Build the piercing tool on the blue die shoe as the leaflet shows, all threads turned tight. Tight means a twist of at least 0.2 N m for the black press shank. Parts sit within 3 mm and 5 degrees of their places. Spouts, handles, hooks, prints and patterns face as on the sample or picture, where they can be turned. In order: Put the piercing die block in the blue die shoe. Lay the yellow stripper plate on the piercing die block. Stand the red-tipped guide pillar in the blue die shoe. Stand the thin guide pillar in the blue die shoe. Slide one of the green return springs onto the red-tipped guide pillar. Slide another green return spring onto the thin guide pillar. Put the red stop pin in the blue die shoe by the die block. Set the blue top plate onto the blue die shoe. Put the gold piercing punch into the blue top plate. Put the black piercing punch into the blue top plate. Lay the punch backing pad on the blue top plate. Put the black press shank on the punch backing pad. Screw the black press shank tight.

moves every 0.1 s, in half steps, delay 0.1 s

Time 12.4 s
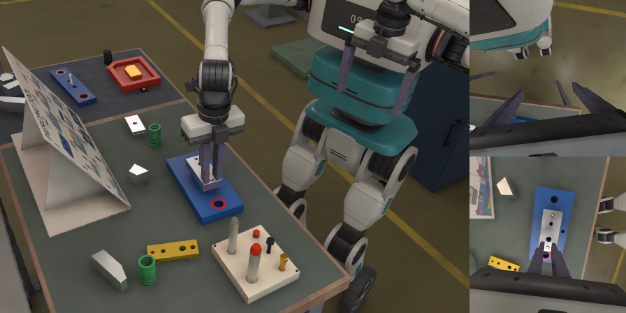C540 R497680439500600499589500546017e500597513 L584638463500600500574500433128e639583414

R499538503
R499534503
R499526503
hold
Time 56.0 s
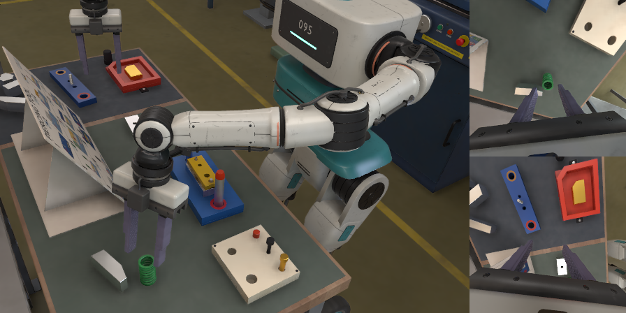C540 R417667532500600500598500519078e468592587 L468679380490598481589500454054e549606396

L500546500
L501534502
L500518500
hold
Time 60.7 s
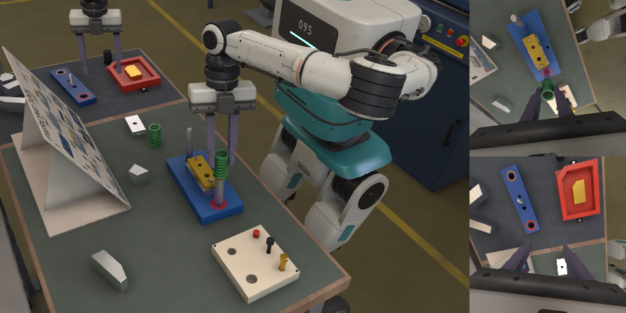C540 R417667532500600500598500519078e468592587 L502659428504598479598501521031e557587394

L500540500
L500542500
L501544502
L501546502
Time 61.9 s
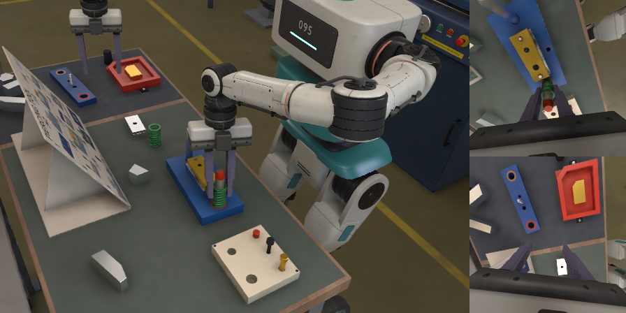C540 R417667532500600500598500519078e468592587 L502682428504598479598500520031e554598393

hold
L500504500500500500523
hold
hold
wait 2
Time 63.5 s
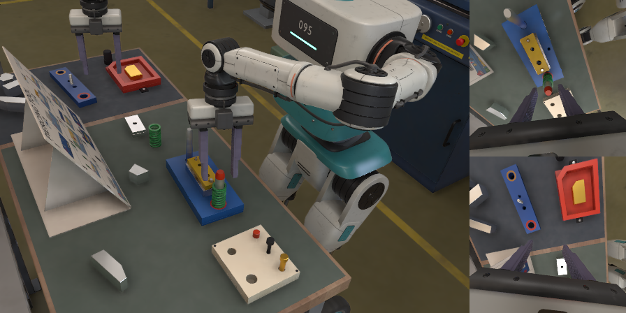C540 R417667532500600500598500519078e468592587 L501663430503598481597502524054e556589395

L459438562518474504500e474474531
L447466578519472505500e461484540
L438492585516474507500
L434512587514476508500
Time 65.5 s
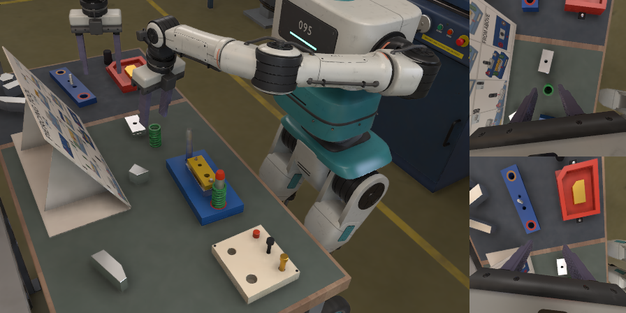C540 R417667532500600500598500519078e468592587 L457676491484598514567500574054e525603434

L503532498
L501546497
L499550498
L501542502
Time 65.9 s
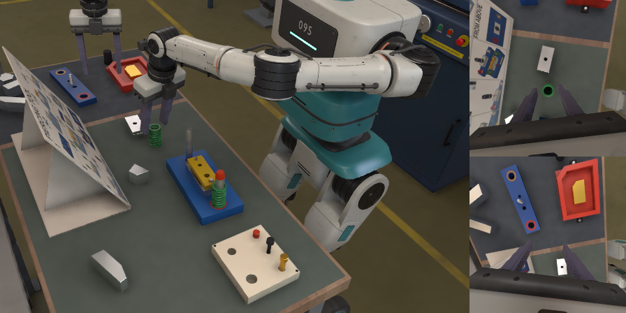C540 R417667532500600500598500519078e468592587 L457685490484598514567500574054e525607433

L500526500
hold
L500502500
L500500500500502500460
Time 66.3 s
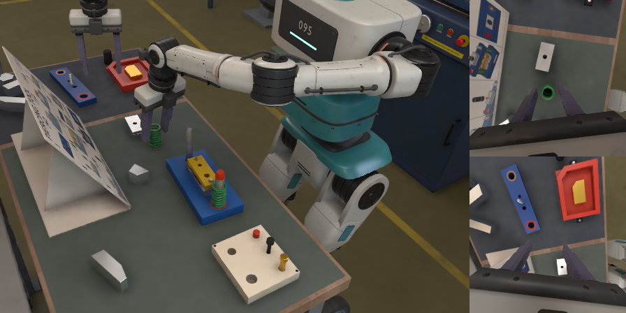C540 R417667532500600500598500519078e468592587 L457688490484598514567500574054e525609434

L500500500500502500460
L500500500500500500460
hold
hold
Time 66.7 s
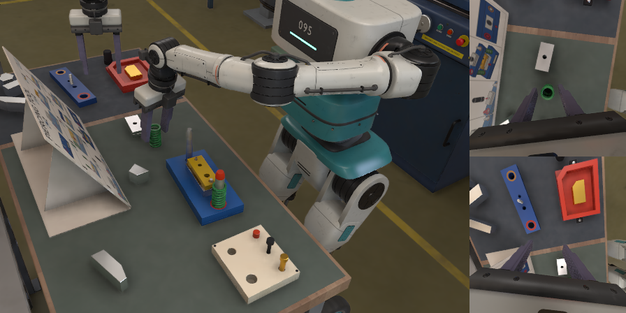C540 R417667532500600500598500519078e468592587 L457688490484598514568500574040e525609434

L500500500500500500460
hold
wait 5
L500488500
L502472499
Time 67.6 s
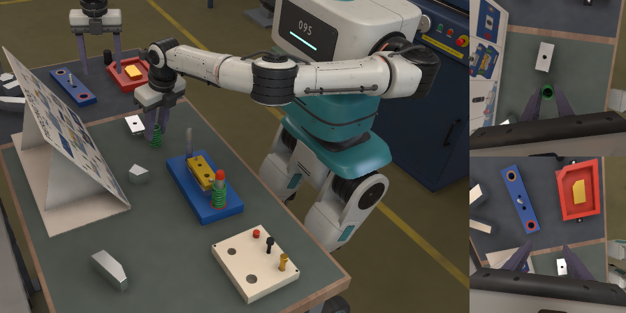C540 R417667532500600500598500519078e468592587 L457688490484598514568500574032e525609434

L504448495
L510430490500502500500
L520418482500504500500e515448473
L531414473500506500500e522442462
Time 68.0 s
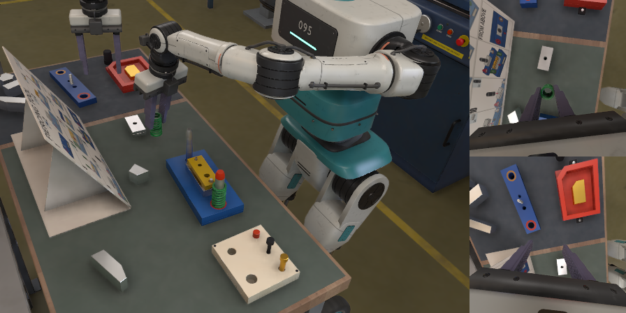C540 R417667532500600500598500519078e468592587 L459676489484598514568501573032e526604431

L543420462502506499500
L551430453501506497500
L558440444499506498500
L563450444499506498500
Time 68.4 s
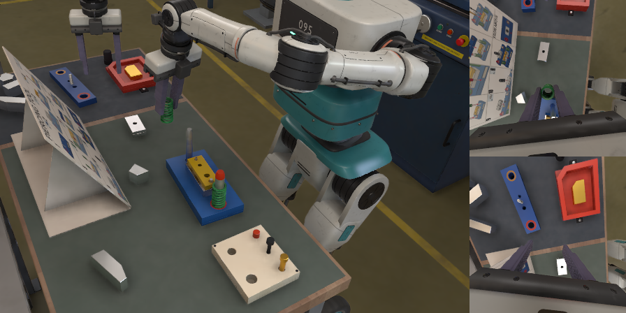C540 R417667532500600500598500519078e468592587 L469659480485598515571501570032e533592420

L561464445
L553480452502504499500
L536500466
L520514482
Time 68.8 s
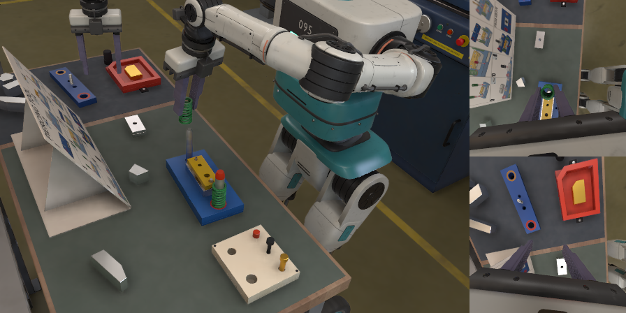C540 R417667532500600500598500519078e468592587 L481653468485597516574501568032e545588404

L508514493
L502504499499500498500
L500500500
hold
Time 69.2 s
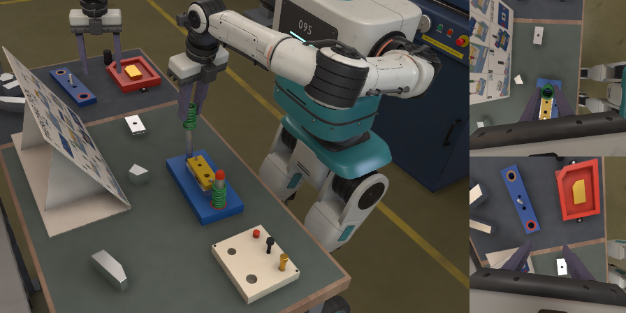C540 R417667532500600500598500519078e468592587 L482655467486598516574500567032e545589404

hold
L500504500
L499510498
L499514498498500501500
L500514500
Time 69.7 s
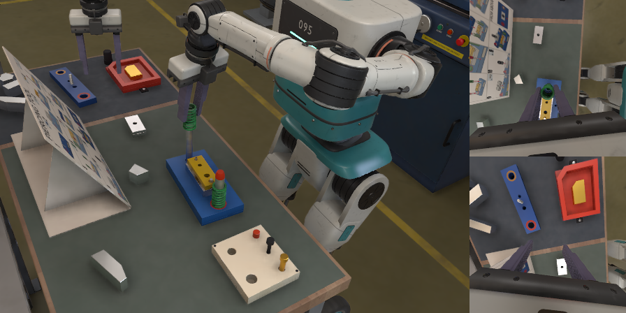C540 R417667532500600500598500519078e468592587 L482656467486598515574500567032e545590404

L501514502
L500514500
L500522500
L500532500
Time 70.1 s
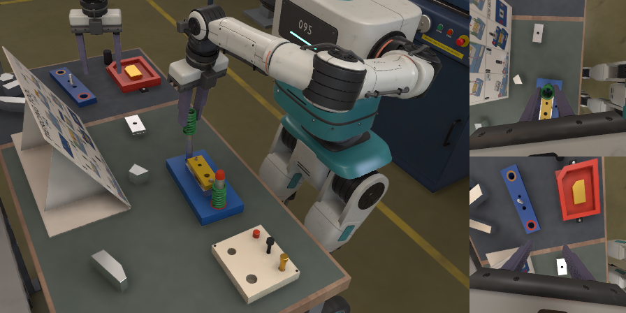C540 R417667532500600500598500519078e468592587 L482659467485598515574501567032e545591404

L500540500
L500544500
L500544500
L500544500
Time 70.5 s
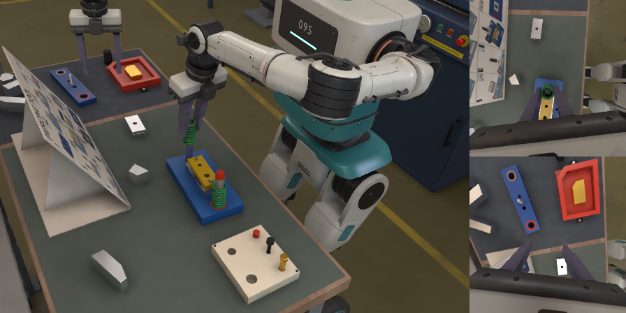C540 R417667532500600500598500519078e468592587 L482669467485598515574501567032e544596403

L500544500
L501544502
L500536500
L500526500
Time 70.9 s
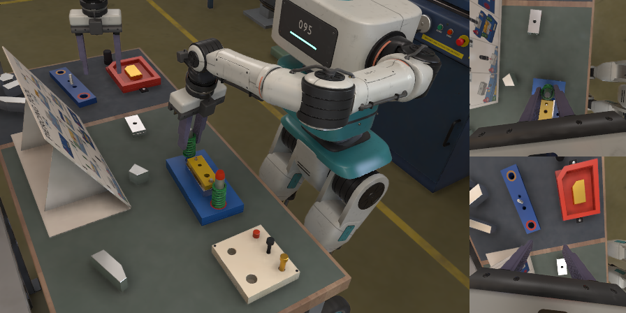C540 R417667532500600500598500519078e468592587 L482678467485598515574501567032e543601403

L500518500
L500514500
hold
hold
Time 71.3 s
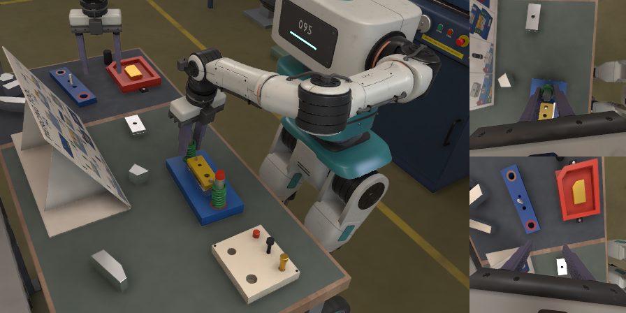C540 R417667532500600500598500519078e468592587 L482682467485598515574501567032e542602403

hold
L500504500499500498522
hold
hold
hold
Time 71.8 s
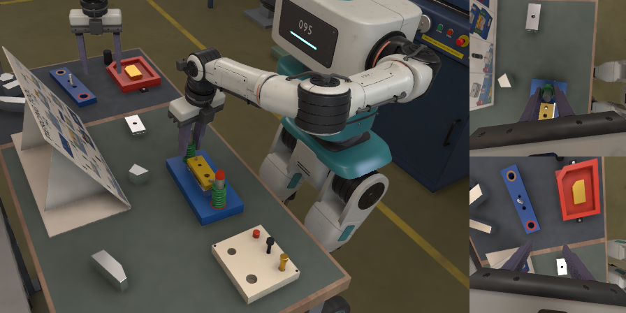C540 R417667532500600500598500519078e468592587 L482682467486598515574500567038e542603403

L500502500
hold
hold
hold
L500486500e501486502
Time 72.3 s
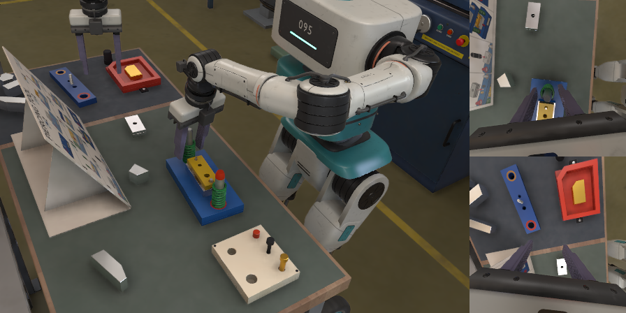C540 R417667532500600500598500519078e468592587 L482682467486598515574501567054e542603403

L502468499
L504448495
L510434485
L528436459
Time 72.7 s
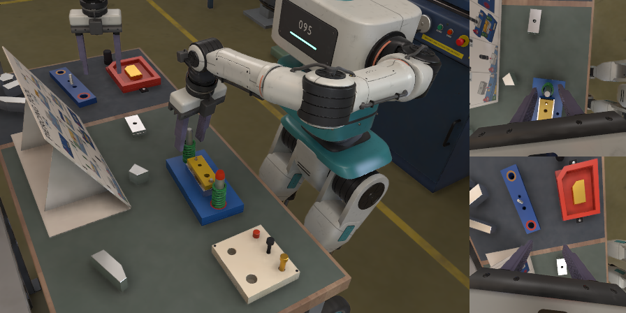C540 R417667532500600500598500519078e468592587 L483674466486598515574501567054e543599403

L543448434499498498500
L553460419495498496500
L557466417494498494477
L559472417496498493500e571484460
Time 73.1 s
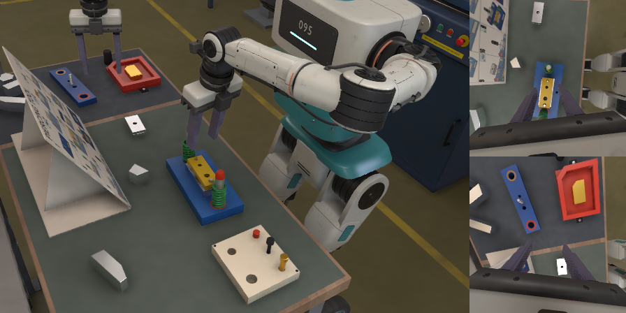C540 R417667532500600499598500519078e468592587 L494662450487598512573501568054e558593392

L558474415494496494500
L559474414494496494500
L558474415494498494500
L558478415494498494500
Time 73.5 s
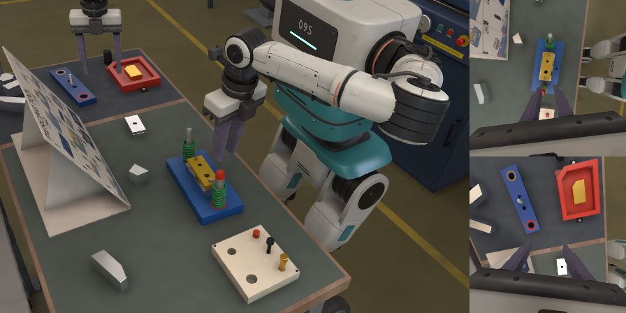C540 R417667532500600499598500519078e468592587 L506656431490599509571501570031e576591384

L559488414493496492500
L559510417492496491500
L553534422492496491500e555516487
L542564440492496491500
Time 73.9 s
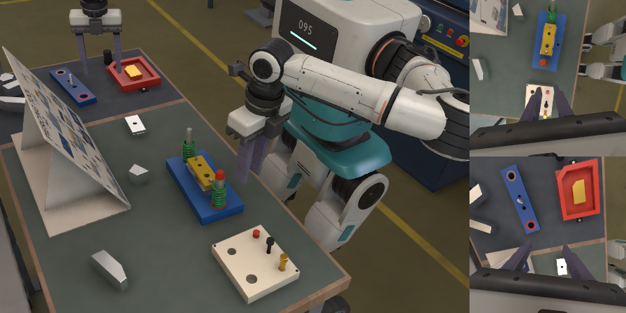C540 R417667532500600499598500519078e468592587 L519658413496600504569500572031e590594380

L528584457493496492500
L517588477
L508580489496498497500
L503560496
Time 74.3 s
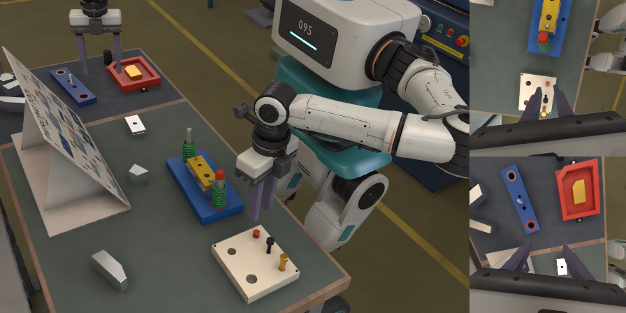C540 R417667532500600500598500519078e468592587 L523676407500600500568500574031e593601378

L500538500
L500518500
hold
hold
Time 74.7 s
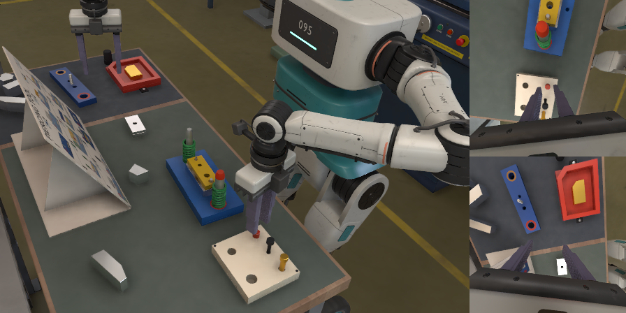C540 R417667532500600500598500519078e468592587 L523681407500600500568500574031e592603378

hold
L498510501
L498520501
L500528500e496504500
L500530500e497504499
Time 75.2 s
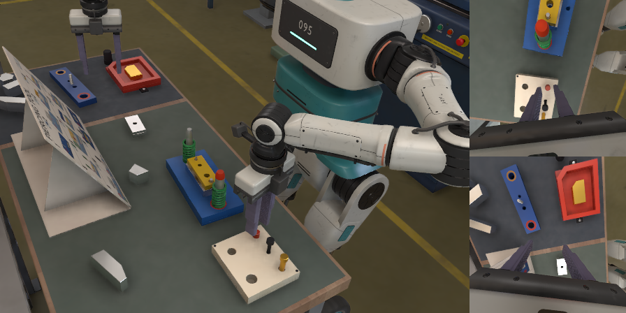C540 R417667532500600500598500519078e468592587 L523684407500600500568500574031e591604378

L497524499
L500518500
L500508500
hold
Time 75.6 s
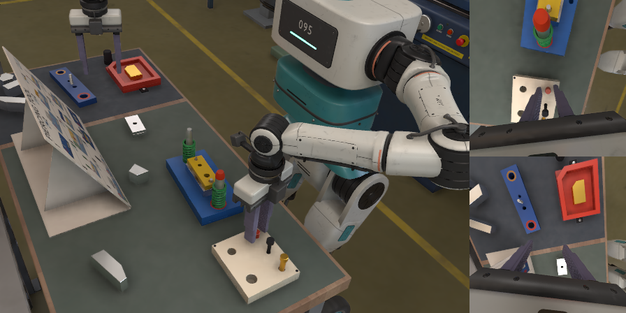C540 R417667532500600500598500519078e468592587 L523689407500600500568500574031e591605378

L500500500500500500469
hold
hold
hold
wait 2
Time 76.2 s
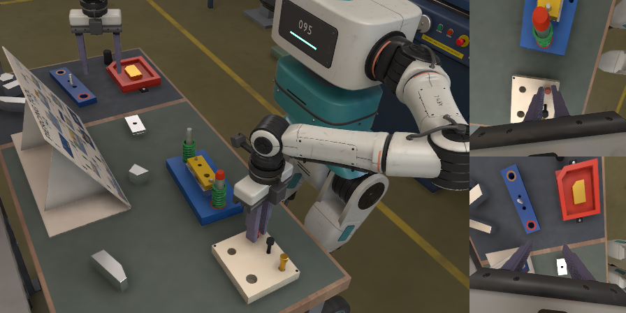C540 R417667532500600500598500519078e468592587 L523689407500600500568500574015e591605378

hold
hold
L500484500
L498464501
L499440507500498500500
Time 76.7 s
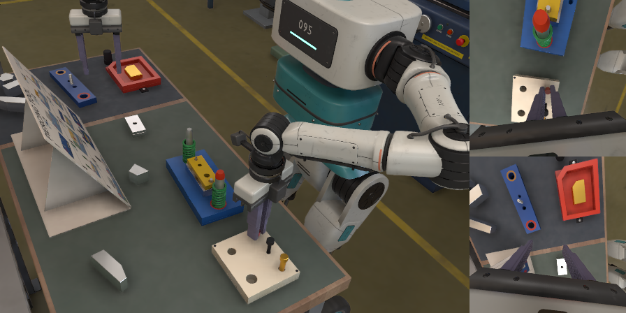C540 R417667532500600500598500519078e468592587 L523687407500600500568500574014e591605378

L505426520500490500500
L512434550500466500500
L518454581500442500500e477470508
L517480600502434499500e458470512
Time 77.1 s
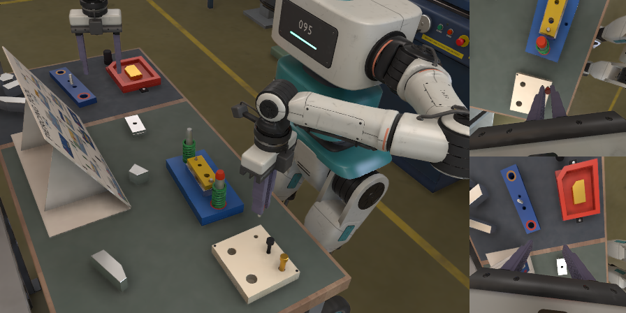C540 R417667532500600500598500519078e468592587 L525672417499600499548501588014e590598379

L510498607502434499500
L484508603502430499500
L455510596502426499500
L429510581503428501500
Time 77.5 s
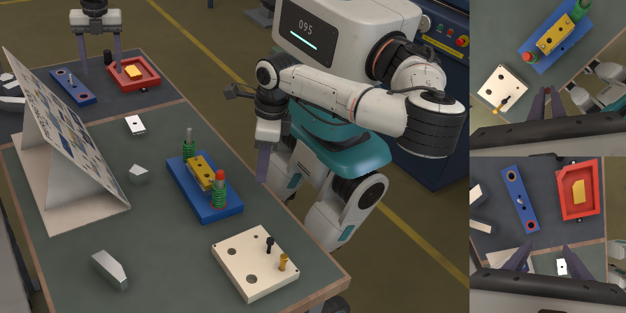C540 R417667532500600500598500519078e468592587 L522673439500600499498501600014e571594385

L414512562501436502500e401490553
L413518549501446502500
L422526537501456502500
L448532522501474502500
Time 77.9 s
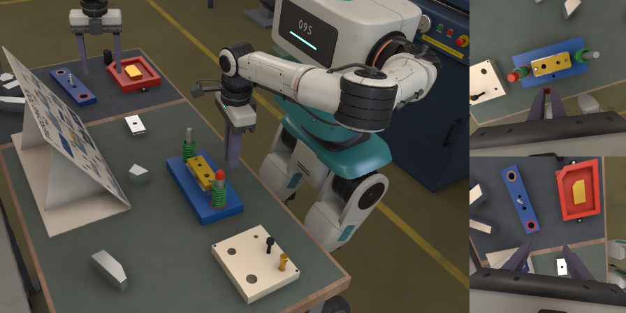C540 R417667532500600500598500519078e468592587 L505677451501600500458501591014e552594396

L473530509
L489518501499498503500
hold
hold
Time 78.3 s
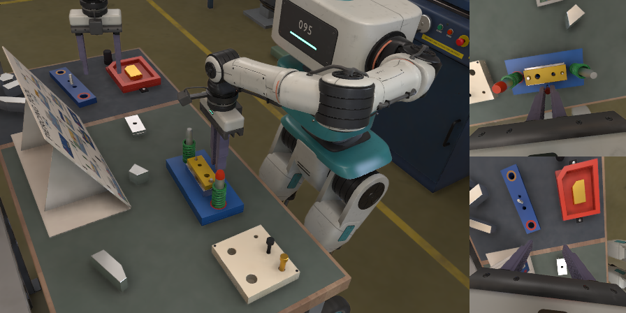C540 R417667532500600500598500519078e468592587 L501681453500600500454500589014e549596398

hold
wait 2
L502506499
L502514499
L500518500499500503500
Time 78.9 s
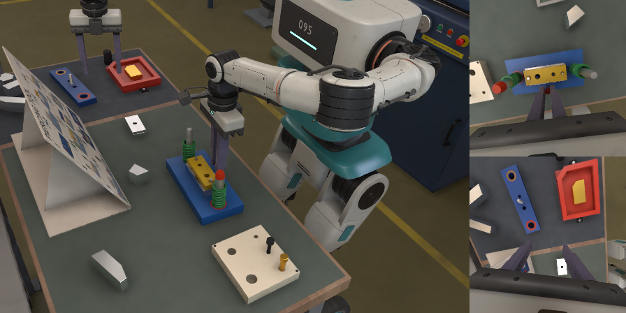C540 R417667532500600500598500519078e468592587 L501681453500600500454500589014e549596398

L500518500
L500520500500500500500
L500522500
L500524500
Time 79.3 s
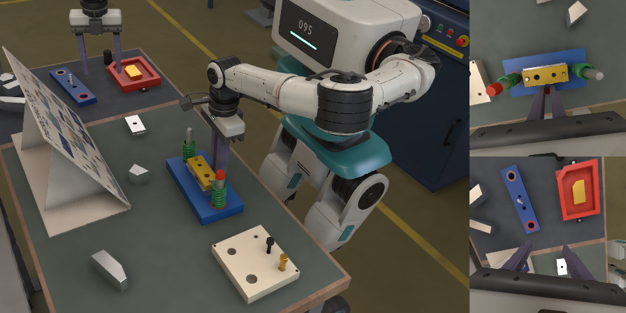C540 R417667532500600500598500519078e468592587 L501685453499600499454500589014e549599398

L500526500
L500526500
L500524500
L500524500
